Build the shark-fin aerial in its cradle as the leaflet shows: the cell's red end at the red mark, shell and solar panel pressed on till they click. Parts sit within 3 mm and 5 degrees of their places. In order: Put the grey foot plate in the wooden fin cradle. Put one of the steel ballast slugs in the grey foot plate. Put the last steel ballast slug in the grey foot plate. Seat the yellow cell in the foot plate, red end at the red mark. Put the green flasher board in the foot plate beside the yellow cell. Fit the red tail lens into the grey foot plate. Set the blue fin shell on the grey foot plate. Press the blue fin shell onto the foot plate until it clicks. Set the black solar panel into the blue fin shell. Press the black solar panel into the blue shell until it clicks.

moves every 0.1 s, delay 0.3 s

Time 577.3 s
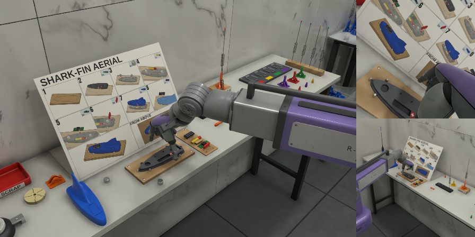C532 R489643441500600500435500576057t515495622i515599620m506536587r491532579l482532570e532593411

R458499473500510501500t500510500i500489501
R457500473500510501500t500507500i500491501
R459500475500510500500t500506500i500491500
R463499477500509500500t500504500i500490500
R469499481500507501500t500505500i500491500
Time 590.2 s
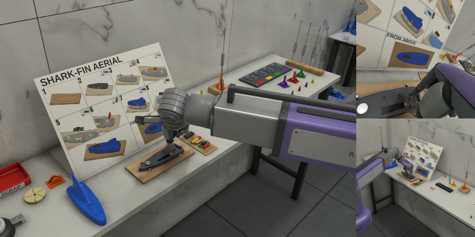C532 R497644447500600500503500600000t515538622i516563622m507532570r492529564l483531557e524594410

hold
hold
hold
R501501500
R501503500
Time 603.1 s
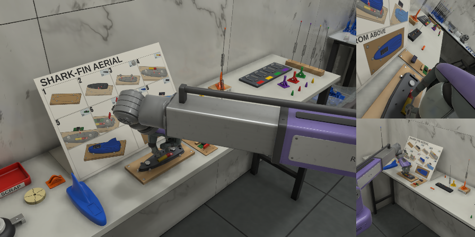C532 R492645439500600500574500568005t515530621i516565622m506536587r492531578l482532570e498594410

Ri499505501m500501501r500500501l500501501
Rt499494503i499506501l500501502
R501500500m500500501
R501503500t500499500
R501505500
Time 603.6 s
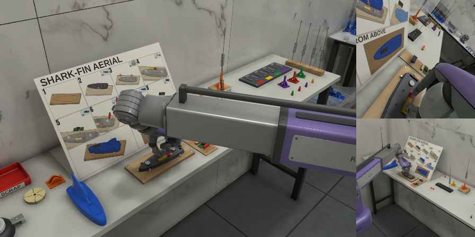C532 R492645439500600500574500568005t515531622i515566623m506536586r492531578l482532570e498594410

R501506500
R502505500
hold
R501502500
R501498500
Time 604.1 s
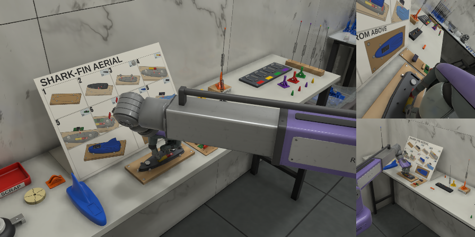C532 R492647439500600500574500568006t515530622i515565623m506536587r492531578l482532570e498596410

R501492500
R501485501
R501484501
R501490500
hold
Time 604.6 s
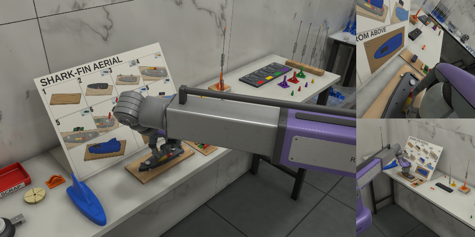C532 R492644439500600500574500568006t515530622i515565623m506536587r492531578l482532570e498594410

hold
hold
R501501500
R501503500
R501506500
R501508500
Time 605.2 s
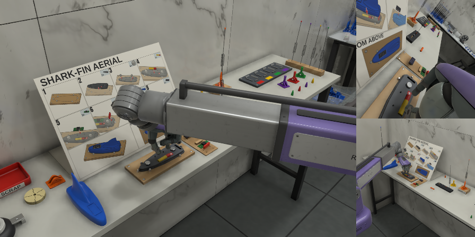C532 R492642439500600500574500568006t515530622i515565623m506536587r492531578l482532570e498592409

hold
R502501500
R502502500
R501504500
R501507500
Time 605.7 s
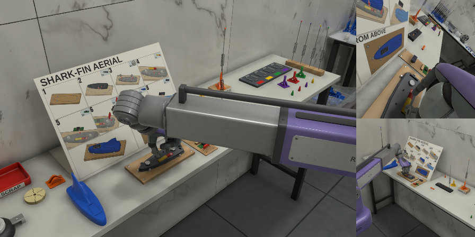C532 R492645439500600500574500568006t515530622i515565623m506536587r492531578l482532570e498594409

R501508500
R501506500
hold
R501501501
R501496501
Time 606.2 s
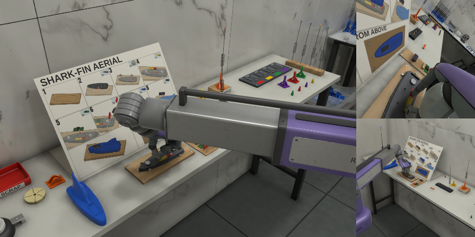C532 R492647439499600500574500568006t515530621i515566623m506536587r492531578l482532570e498596409

R501488501i500499500
R501482500
R502486500
hold
hold
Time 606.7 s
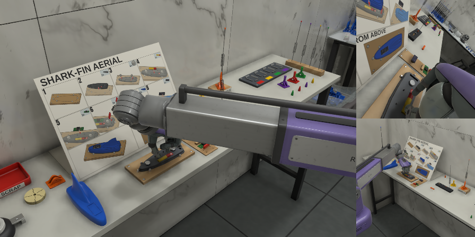C532 R492643439500600500574500568005t515530622i515565623m506536587r492531578l482532570e498593410

R501499500
hold
Rt500499500i500502500
Rt499491502i499512501
Rt499477502i499525499
Rt500467501i500528498
Rt501472499i500526496
Ri501517496
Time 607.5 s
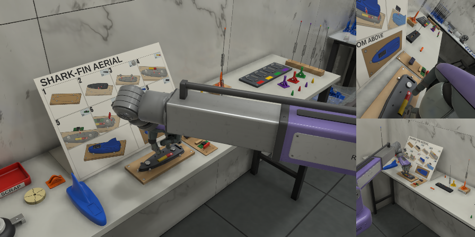C532 R492642439500600500574500568013t515525623i515572623m506536587r492531578l482532570e498592409

Rt501490498
Rt500495499
hold
R504499502t500502500i500496501
R508500505t500507500i500493502
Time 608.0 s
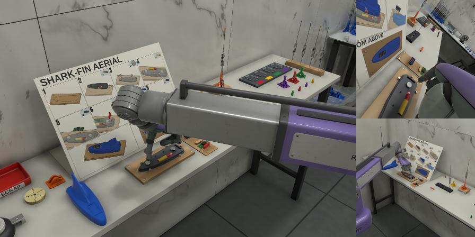C532 R492642439500600500574500568062t515492623i515603619m506536587r492531578l482532570e498592409

R515502509t500510500i500491503
R521503513t500511500i500492502
R526504516500499500500t500509497i500492500
R530504519t500511490i500491493
R533504520500499500500t500510488i500490488
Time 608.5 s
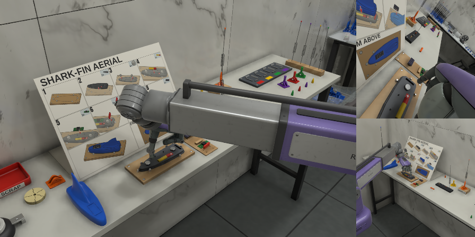C532 R496643442500600500574500568052t515498622i516596621m506536587r492531578l482532570e503593412

R534505521t500509488i500490485
R534505521500499500500t501508492i501490490
R532505521t501509494i501490495
R528504518501499500500t501510496i501490498
R523503514t501510497i501494499
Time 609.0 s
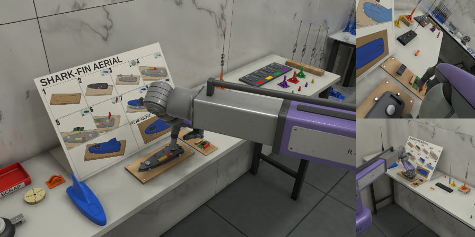C532 R511646452500600500573500569029t516514609i516580608m506536587r492531578l482532570e518595420

R517504511500499500500t501506499i501494500
R510507506i501495500
R505509503
R503507501t500501500
R501504500t500502500
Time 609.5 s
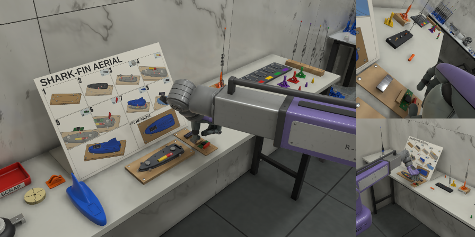C532 R523648459500600500571501570010t517527604i518569606m506536587r492531578l482532570e528597425

R501502500t500499499i500498499
Rt500501499i500496498m500499498r500499497l501500499
Rt500501500i500500499m500501500r499500500l500500501
Rt500502500i500499500m500500499r500500499l501500500
Ri500502501m500501501r500500501l500500501
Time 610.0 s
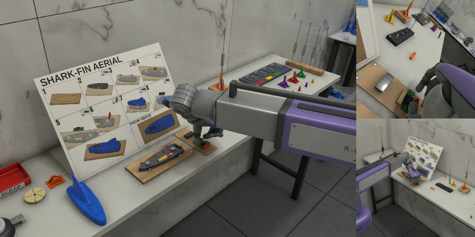C532 R524651460500600500571500570007t518528604i518565605m506536587r492531578l482532570e528600425

R501501500501499499500
R501503501
R501506501500499500500
R501507501
R501506500
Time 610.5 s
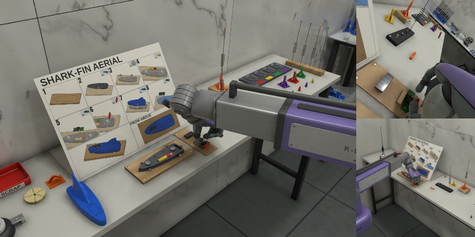C532 R524652460501600501571499571005t517530604i518565605m506536586r492531578l482532570e528600425

R501504500
R501502500
hold
Rt500501501i500498500
Rt500504500i500495499
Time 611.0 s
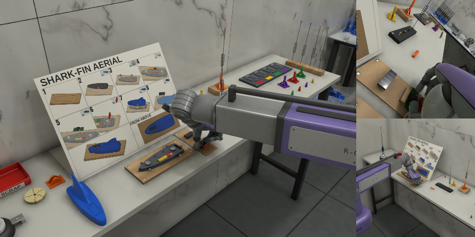C532 R524655460500600500570500571006t517530604i518565605m506536586r492531578l482532570e528603425

Rt500505500
Ri501495499
Ri501495499
Rt500502500i501495499
Rt500501500i499500500
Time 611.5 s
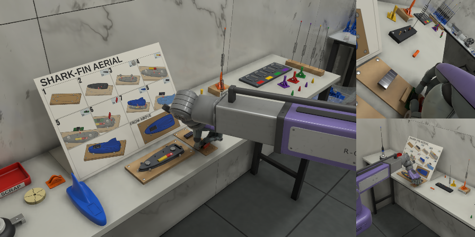C532 R524655460500600500570500571000t518534604i519561604m506536586r492531578l482532570e528603425

Rt500500499i500499499m500499499r500500498l501500500
Rt501502498i501497498m500498496r500499496l501500497
Rl502499496
Rt500504498i500496498m500498496r500499496
Ri500495498m500498496r500499496l502499496
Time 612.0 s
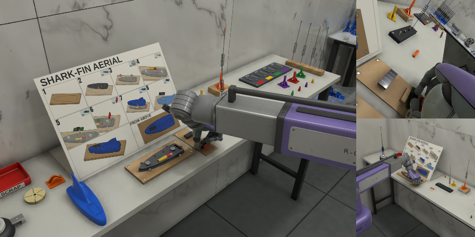C532 R524655460500600500570500571000t518535604i519558603m506536585r492531577l482532570e528603425

Rm500499496r500499496l501499496
Rm500499496r500499496l501499496
R501498500m500499496r500499496l501500497
R501494500m500499496r500499496
R497488498
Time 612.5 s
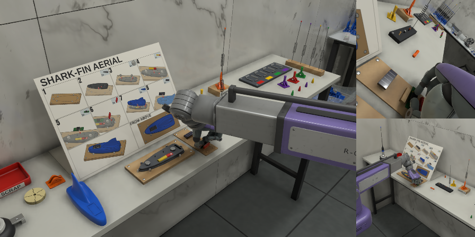C532 R524655460500600500570500571000t518536604i519558604m506533579r492529572l483530563e528603425

R489482494501501501500m500500497r500500497l500501499
R474481486501503501500
R457484478501504501500
R445488473501505502500m500500498r500500497l501500499
R442493471501505502500
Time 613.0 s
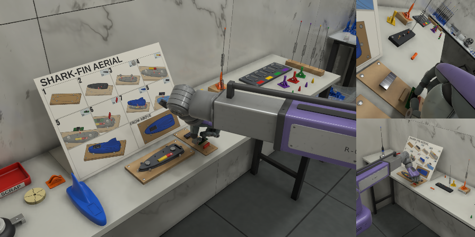C532 R519649457500600501572499570000t518536604i519558604m506533574r492529568l483531560e524598423

R448497473501504502500
R460499479500503502500
R475502486500502502500
R489507494
R498508498
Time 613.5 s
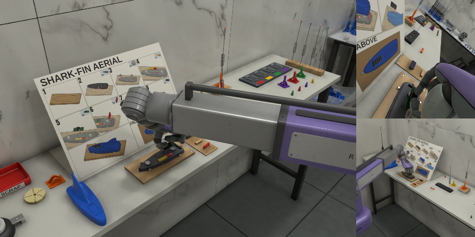C532 R492646444498600503577500564000t518536604i519558604m507533572r492529566l484531558e498595413

R501505501
hold
hold
hold
R502499500500498501500
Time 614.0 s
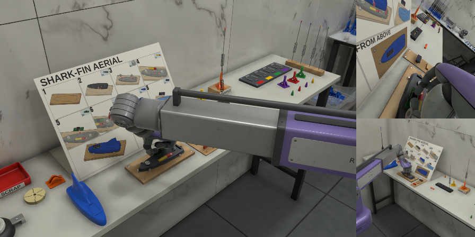C532 R488649442497600503577501563000t518536604i519558604m507533572r492529566l484531558e495598412

R502500500501496501500
hold
R501501500
R501503500
R501504500
R501503500
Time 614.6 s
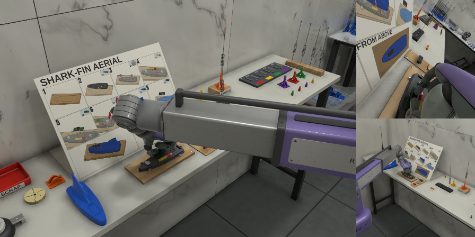C532 R489649442496600504575501566000t518536604i519558604m507533572r492529566l484531558e496598411

R501501500
R501500500
hold
hold
Rt500501499i501497498
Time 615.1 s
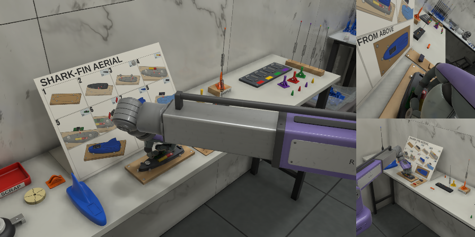C532 R489651442496600504575501566000t518536604i519558604m507533572r492529566l484531558e496600411

Rt500499500i500500499r499500500
Ri500501500r500500499
Rt500499500r501500500
Rt500498500i500503501m500500502r500500501l500500501
Rt500495501i499506501m500502505r499500503l499500502
Rt500497500i499505501m500502510l499501508
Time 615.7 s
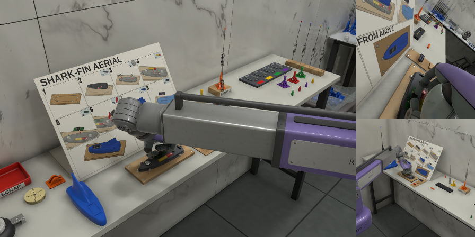C532 R489651442496600504575501566000t518535604i519558604m507533572r492529567l483531558e496600411

Rr499500503
Rr500501503
Rm500501503r500501503l500500504
R501497500r500501503l500500503
R501495500r500501502
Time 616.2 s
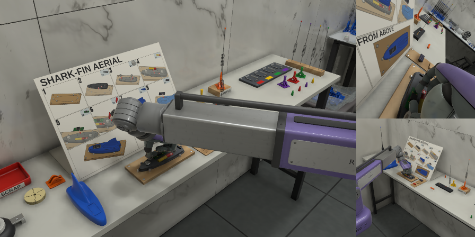C532 R489651442496600504575501566002t518531604i518564605m507534582r492529571l482531564e496600411

R501490500m500500501r500501502l501501502
R501485500m500501502r500501502l500501502
R501483500m500501502l500501502
R502485500m500501502r499501501l500501502
R502488501
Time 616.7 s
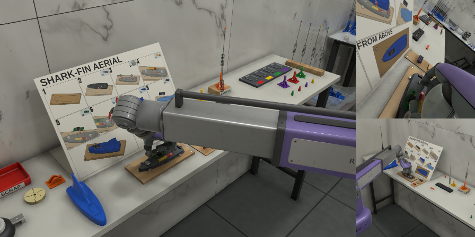C532 R488648442496600504575501566003t518531604i518564605m507535584r492531576l482532568e496597411

Rr500500501
hold
hold
Rt500499501i500501502
Rt500493507i498509509l500500501
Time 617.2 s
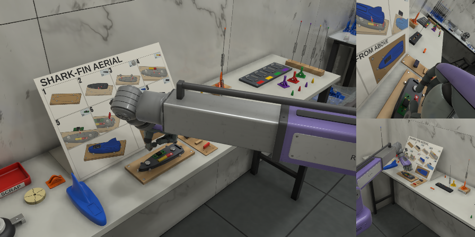C532 R489643443496600504575501566003t518531604i518564605m507536586r492531578l482532570e496593411

Rt501481514i497524514
Rt499468516i498532511
Rt498469511i499527505m500500501
Rt497477504i500517500
Rt498488500
hold
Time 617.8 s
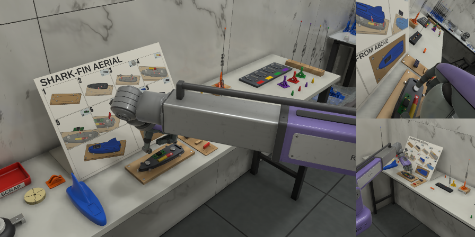C532 R489643443496600504575501566049t517502622i515596620m507536586r492531578l482532571e496593411

hold
R508499503499499500500t499503500i500497501
R516498506499498499500t499507500i500494502
R525498510499497499500t500510500i500491503
R532498512499496499500t500511500i500490503
